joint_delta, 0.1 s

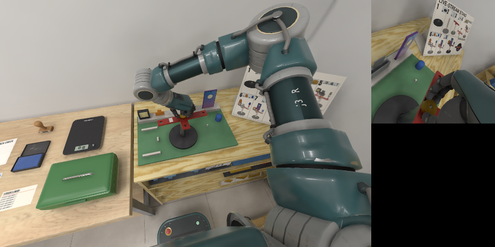R joints 107 19 -118 101 90 -102 161, 500 -89 188, 1 -4 -100, 11 -99 4, 21, tips 16 29 124, 24 65 125, 6 66 125, -10 43 56, -22 42 51. Torso joints 800. Base. Head -13 53. Camera 127 -17 633, 58 -13 -80, -22 -97 0

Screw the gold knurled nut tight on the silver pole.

R500500501500502499502485t501508498i499497499m500495498r500500500l500500500 B500500500 E500500
